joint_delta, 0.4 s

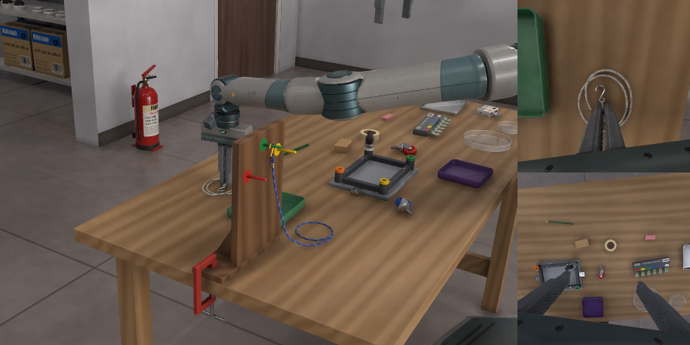R joints 120 8 -95 75 -61 97 -112, 601 30 408, 0 0 -100, 0 -100 0, 128. L joints 75 52 -81 49 85 -81 -68, 689 607 13, 1 0 -100, 91 42 0, 5. Torso joints 686. Base. Camera -542 1711 764, 65 -65 -40, -70 -72 3

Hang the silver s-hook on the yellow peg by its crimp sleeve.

R501500500501500500501500 L533530473574484493517495 B500500500
